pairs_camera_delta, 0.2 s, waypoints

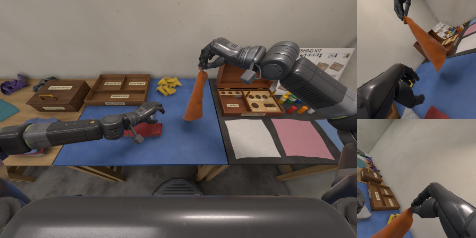R 89 -202 443, -49 9 87, -57 -78 -24, 0, tips 13 38 126, 21 49 125, 5 53 127, -12 47 122, -28 49 110. L -99 -14 593, 32 19 93, -56 83 3, 39, tips 15 -19 125, 21 -74 126, 4 -74 126, -13 -74 121, -27 -77 109. Base. Head 0 54. Camera 624, 0 -58 -82

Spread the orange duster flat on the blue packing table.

R: position x=-5 y=+7 z=-5 rotation rx=-0.3 ry=+5.6 rz=+7.2 thumb thumb_x=+4 thumb_y=+26 thumb_z=-10 index index_x=+0 index_y=-12 index_z=-5 middle middle_x=-1 middle_y=-9 middle_z=-5 ring ring_x=+0 ring_y=+0 ring_z=+0 little little_x=+0 little_y=+0 little_z=+0 | L: position x=-4 y=+1 z=-1 rotation rx=+0.0 ry=+0.0 rz=+0.0 grip=-1 thumb thumb_x=+0 thumb_y=+0 thumb_z=+0 index index_x=+0 index_y=+0 index_z=+0 middle middle_x=+0 middle_y=+0 middle_z=+0 ring ring_x=+0 ring_y=+0 ring_z=+0 little little_x=+0 little_y=+0 little_z=+0 | base forward=+0 left=+0 turn_left=+0.0
